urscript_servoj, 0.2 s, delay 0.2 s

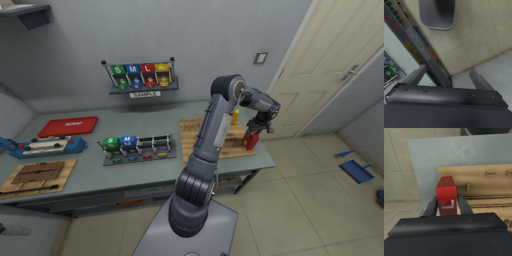R joints 88 29 -37 80 31 61 -77, -109 -665 121, 1 0 -100, 80 60 0, 46. L joints -15 12 2 98 -20 77 23, 409 175 302, 0 0 -100, 0 100 0, 110. Torso joints 566. Base. Head -63 49. Camera 6 -71 737, 29 -59 -75, -89 -45 0
servoj([1.5388, 0.5077, -0.6398, 1.3992, 0.5405, 1.0591, -1.3473]) # right
rq_move(148) # right
servoj([-0.2680, 0.2137, 0.0424, 1.7045, -0.3503, 1.3493, 0.4095]) # left
rq_move(0) # left
set_torso([0.566])
set_base([0.000, 0.000, 0.0000])
set_head([-1.1058, 0.8537])

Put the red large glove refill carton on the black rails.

servoj([1.5373, 0.5097, -0.6412, 1.3954, 0.5382, 1.0624, -1.3440]) # right
rq_move(161) # right
set_base([0.000, 0.000, -0.0002])
set_head([-1.1037, 0.8538])
